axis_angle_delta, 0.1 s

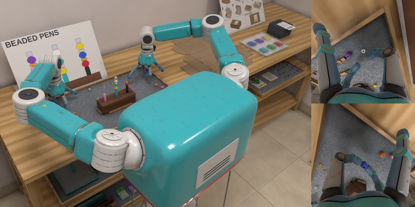R 517 -238 69, 0 0 -100, -96 29 0, 12, tips 0 -12 111, 88 0 115, 0 13 111, -91 0 113. L 586 193 51, 0 -1 -100, 98 20 -1, 23, tips 0 18 111, 93 0 111, 0 -18 111, -93 0 112. Base. Camera -418 564 930, 56 -52 -65, -65 -76 6

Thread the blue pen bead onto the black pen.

right position: -1.2 3.5 3.6; rotation: 0.00 0.02 -1.00 5.6; gripper: 0.0; thumb: 0.0 0.2 -0.1; index: -0.2 0.0 0.1; middle: 0.0 -0.3 -0.2; ring: -0.1 0.0 0.0
left position: 0.0 0.0 0.0; gripper: 2.3; thumb: 0.0 0.1 0.0; index: 0.4 0.0 -0.4; middle: 0.0 0.0 0.0; ring: -0.3 0.0 -0.3
base: 0.0 0.0 0.0
